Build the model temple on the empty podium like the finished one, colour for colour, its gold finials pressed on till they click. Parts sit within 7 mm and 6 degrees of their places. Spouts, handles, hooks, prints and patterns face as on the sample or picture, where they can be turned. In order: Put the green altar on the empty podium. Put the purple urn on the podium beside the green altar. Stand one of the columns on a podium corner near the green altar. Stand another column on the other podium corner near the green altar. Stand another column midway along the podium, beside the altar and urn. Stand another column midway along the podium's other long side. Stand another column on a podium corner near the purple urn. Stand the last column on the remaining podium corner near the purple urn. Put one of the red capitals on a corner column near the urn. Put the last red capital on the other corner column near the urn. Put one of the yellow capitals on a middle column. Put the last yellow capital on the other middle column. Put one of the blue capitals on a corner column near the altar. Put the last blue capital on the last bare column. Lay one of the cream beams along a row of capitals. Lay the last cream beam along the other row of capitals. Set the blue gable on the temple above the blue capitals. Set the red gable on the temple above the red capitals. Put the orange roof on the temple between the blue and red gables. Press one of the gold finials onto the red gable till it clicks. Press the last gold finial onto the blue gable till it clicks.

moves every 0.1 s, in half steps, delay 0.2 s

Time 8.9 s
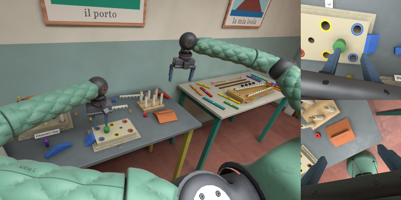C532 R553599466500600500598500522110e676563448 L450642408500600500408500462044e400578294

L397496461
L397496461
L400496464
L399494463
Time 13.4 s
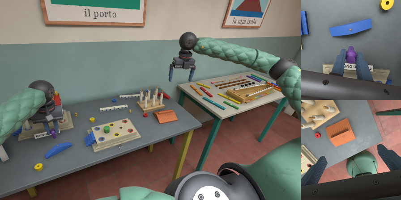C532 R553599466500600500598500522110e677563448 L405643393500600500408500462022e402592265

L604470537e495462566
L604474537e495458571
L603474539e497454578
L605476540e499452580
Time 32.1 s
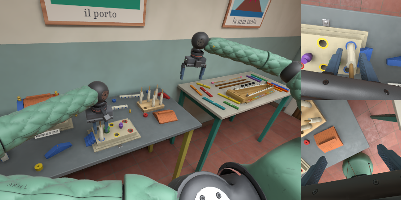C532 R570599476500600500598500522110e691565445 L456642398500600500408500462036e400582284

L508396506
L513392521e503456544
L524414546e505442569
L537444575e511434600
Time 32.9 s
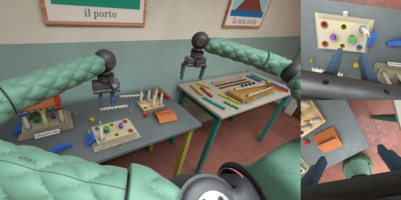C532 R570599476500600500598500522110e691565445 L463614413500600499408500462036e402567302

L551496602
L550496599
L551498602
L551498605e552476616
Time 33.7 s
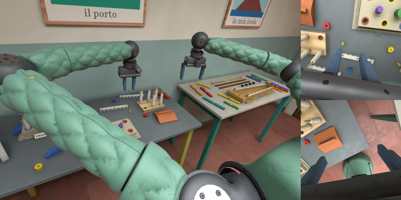C532 R570599476500600500598500522110e691564445 L483614457500600499408500462036e418551348

L548504599502500501500e571502603
L547514596
L540540580
L526574553
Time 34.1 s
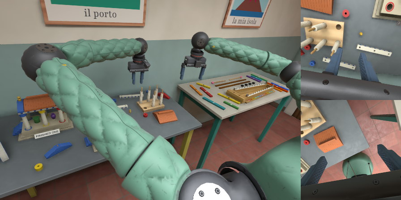C532 R570599476500600500598500522110e691564445 L493614478500600499408500462036e431549368

L509596523e521550544
L503604505e511550530
L500592497e506548524
L501572496
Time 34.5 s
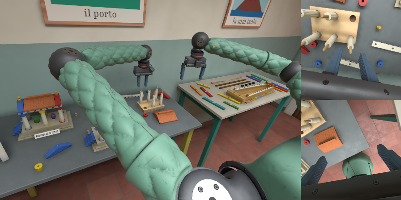C532 R570599476500600500598500522110e691564445 L499629491500600499408500462036e439555380

L501540498
L501516498
hold
hold
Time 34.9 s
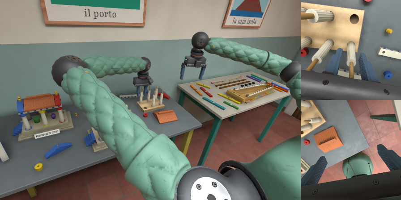C532 R570599476500600500598500522110e691564445 L499645491500600500408500462036e439562382

hold
L501496498500500500464
hold
hold
hold
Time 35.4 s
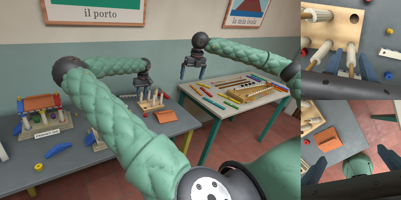C532 R570599476500600500598500522110e691564445 L499645491500600500408500462036e439562382

hold
hold
hold
hold
L501488498
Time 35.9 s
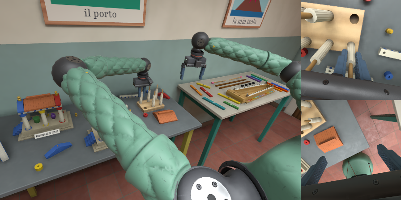C532 R570599476500600500598500522110e691564445 L499645491500600500408500462016e439562382

L501470498
L493454486
L478446466e485482477
L460452441
L449464421
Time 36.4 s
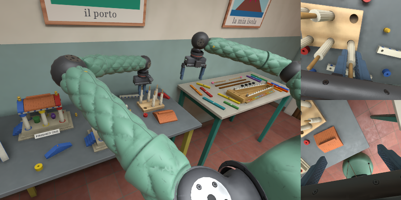C532 R570599476500600500598500522110e691564445 L499640490500600500408500462016e438561381

L441478412
L436484411e448504425
L436488408e449506421
L437488406e450510417
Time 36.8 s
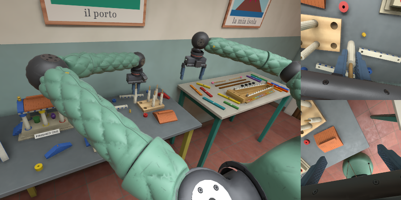C532 R570599476500600500598500522110e691564445 L489633476500600500408500462016e427558366

L437490406e454516418
L438490409e457520415
L437492406e459524411
L437492406e463526410
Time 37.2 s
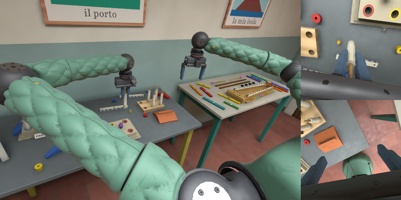C532 R570599476500600500598500522110e691564445 L475631456500600500408500462016e415559345

L438492409e467526408
L436496408
L439500410
L441506412
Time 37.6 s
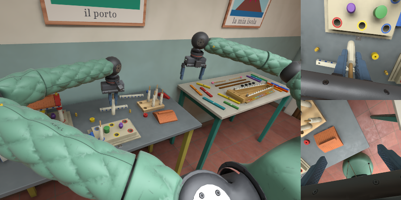C532 R570599476500600500598500522110e691565445 L461630437500600500408500462016e406564322

L450512425
L467520446
L483518473
L495508491
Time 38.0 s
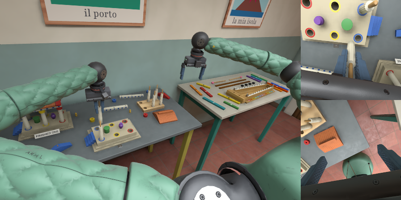C532 R570599476500600500598500522110e691565445 L448632419500600500408500462016e401573301

hold
hold
L503496497
hold
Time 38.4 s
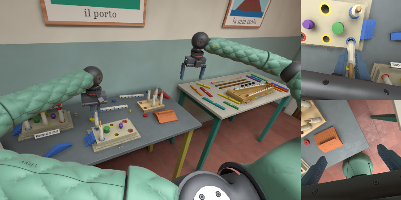C532 R570599476500600500598500522110e691565445 L446635416500600500408500462016e401575297

L501498498
L503504500
L503510500
L503512500
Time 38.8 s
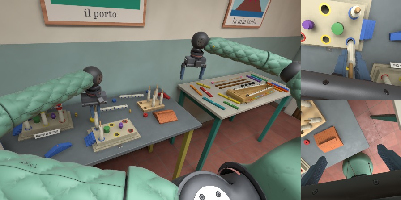C532 R570599476500600500598500522110e691565445 L446635415500600500408500462016e401575297

L501512498
L503516497
L503522497e501496514
L501520498
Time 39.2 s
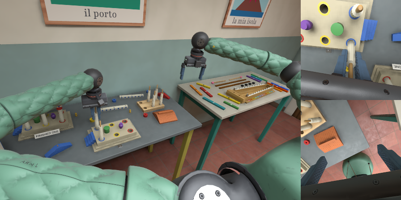C532 R570599476500600500598500522110e691565445 L446638416500600500408500462016e401576298

L501512498
L501504498
hold
hold
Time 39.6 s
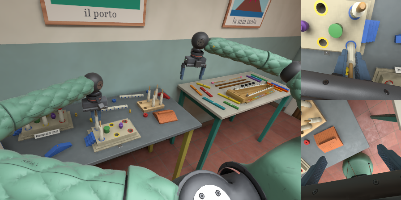C532 R570599476500600500598500522110e691565445 L446643416500600500408500462016e401576298

R503498497500500500460 L501496498502500501516
R503498497500500500460
R501498498500500500460
R503496500500500500460
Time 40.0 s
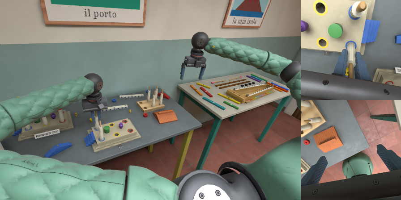C532 R570599476500600500598500522097e691565445 L446643416500600500408500462017e401576298

R503496500500500500468
L504496498
R500496497 L504494498
R487488500502498501500 L501480498
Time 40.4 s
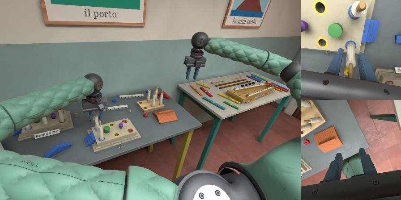C532 R570599476501600500598499522036e691565445 L446643416500600500408500462032e401577297

R471484504502496501500 L501460498
R440494507500494500500 L501432498
R413512511500494500500 L496412499
R395528514500494500500 L473404498e503478503
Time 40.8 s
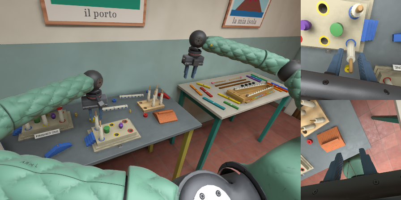C532 R566597477500600500597500523036e688564446 L446638415500600500408500462032e401576297

R399536515500494500500 L450414495
R399544515502494501500e392520514 L425428493
R402546515502494501500 L410450493
R406554513502494501500 L399468494
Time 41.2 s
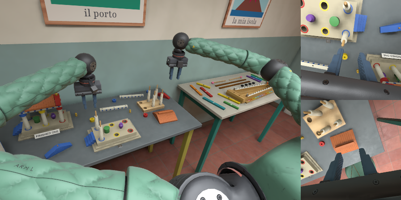C532 R544604480501600499596499528036e668566450 L438619415500600501408500462032e401573295

R414568512502494501500 L397480495
R438582509502494501500 L400488495
R461594504500494503500 L406490495e500500500
R485602503500494503500 L427494494e500496503
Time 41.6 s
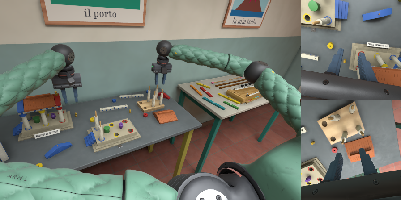C532 R524617483501600500595499532036e649571451 L416614414501600500408501462032e401575290

R497604500502494501500 L449494496
R504580498502494501500 L476496498
R503556497500494500500 L493496496
R503528497
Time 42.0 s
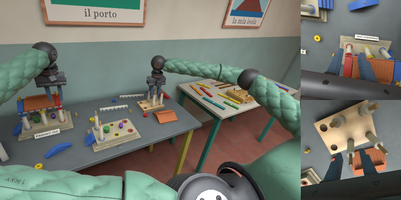C532 R521639483500600500593500536036e644582452 L402613414500600500408501462032e401576288

hold
hold
hold
hold
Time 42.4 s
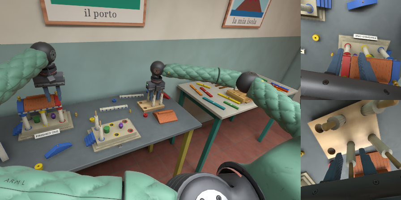C532 R521645483500600500592500538036e644586452 L401613413500600500408500462032e401576287

R503496500 L504496501
hold
hold
hold
R501496498500500500464
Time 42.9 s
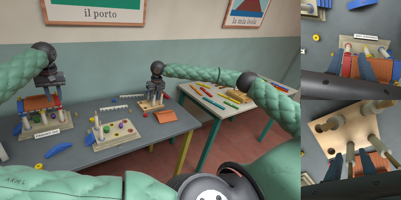C532 R521645483500600500592500538036e644586452 L401613414500600500408500462032e401576288

hold
hold
hold
R503486500
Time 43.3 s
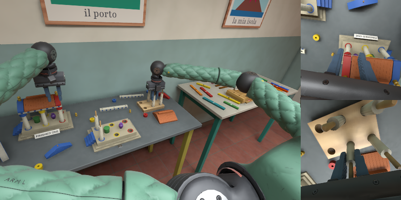C532 R521645483500600500592500538016e644586452 L401613414500600500408500462032e401576288

R503468500
R494450485
R479442459
R463444435
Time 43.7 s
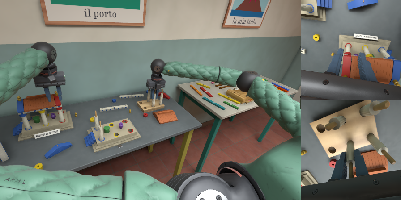C532 R521641483500600500592500538016e644585452 L401613414500600500408500462032e401576288

R451452418
R446464408
R443470403
R443472403
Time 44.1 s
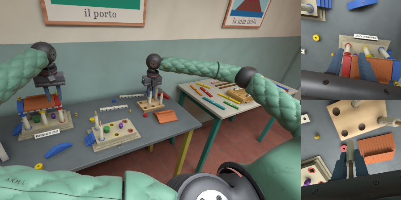C532 R512631469500600500592500538016e639579451 L401613414500600500408500462032e401576288

R441474402
R440476400e426486483
R440478400
R441478402
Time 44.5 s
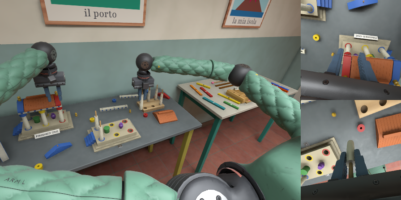C532 R499626449500600500592500538016e627576449 L401613414500600500408500462032e401576288

R443480403
R441488402
R441496399
R445514407
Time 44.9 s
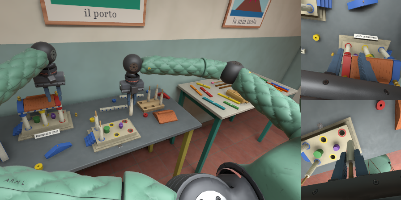C532 R486622428500600500592500538016e614572445 L401613414500600500408500462032e401576288

R449538414
R465552439
R481552463
R496536486
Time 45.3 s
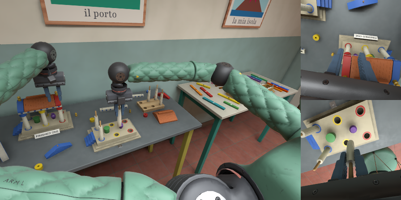C532 R474628410501600500592500538016e599573440 L401613414500600500408500462032e401576288

R502516494
hold
R501496498
hold
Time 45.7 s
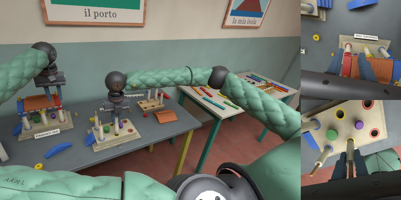C532 R473634407500600500592500538016e595578439 L401613414500600500408500462032e401576288

hold
R503506500
R503512500
R503514500
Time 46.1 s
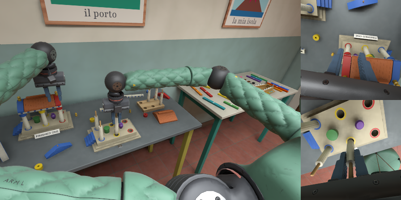C532 R472634407500600500592500538016e595578439 L401613414500600500408500462032e401576288

R503512500
R503518500
R501522498
R501522498
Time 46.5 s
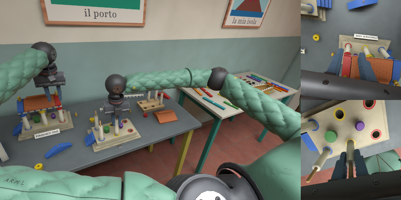C532 R473638407500600500592500538016e595579439 L401613414500600500408500462032e401576288

R501514498502500501500
R503504500
hold
hold
